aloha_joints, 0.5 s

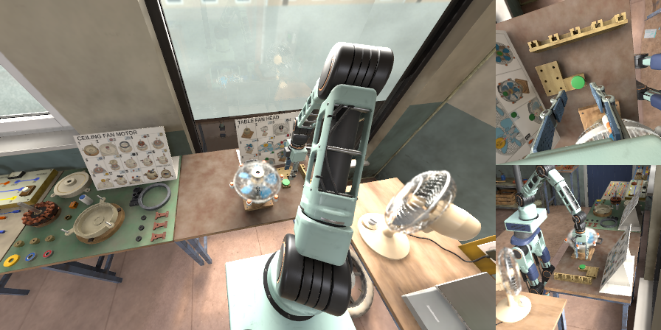R joints 26 43 5 103 -6 35 -107, 486 -186 122, -1 0 -100, -100 0 1, 57. Torso joints 455. Base. Camera -3 121 789, 65 -12 -75, -18 -98 0
[0.453, 0.749, 0.088, 1.793, -0.110, 0.615, -1.871, 0.41, 0.455, 0.000, 0.000, 0.000]

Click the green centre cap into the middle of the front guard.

[0.442, 0.840, 0.077, 1.785, -0.127, 0.525, -1.854, 0.41, 0.455, 0.000, 0.000, 0.000]
